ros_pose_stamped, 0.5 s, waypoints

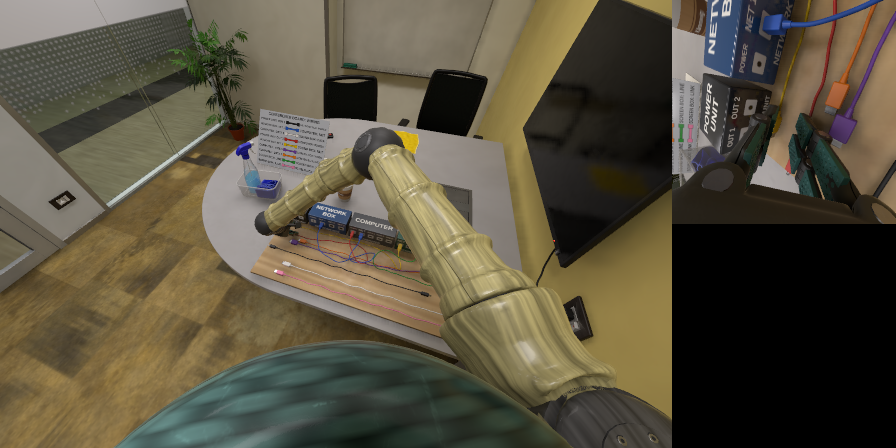R 855 69 56, 54 -31 -78, -68 39 -62, 26. Camera 128 -13 885, 65 -10 -75, -15 -99 0
pose: {position: {x: 0.8550, y: 0.0691, z: 0.0556}, orientation: {x: -0.474, y: 0.817, z: -0.284, w: 0.167}}
gripper: {position: 0.0258}

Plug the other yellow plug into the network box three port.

pose: {position: {x: 0.8776, y: 0.0529, z: 0.0539}, orientation: {x: -0.502, y: 0.865, z: -0.022, w: 0.010}}
gripper: {position: 0.0319}
